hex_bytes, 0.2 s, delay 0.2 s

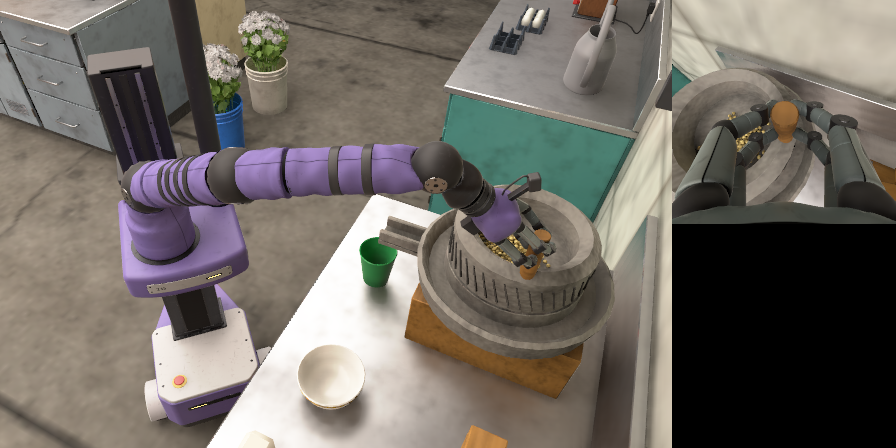R 346 632 592, 77 64 -1, -2 0 -100, 9, tips 19 -12 146, 18 14 146, -18 17 146, -18 -15 145. Camera 1018, 1 70 71, 100 -1 0

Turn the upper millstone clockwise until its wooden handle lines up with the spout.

7CE7E27B079D7FD843FF0800800800800800800800800800800800800
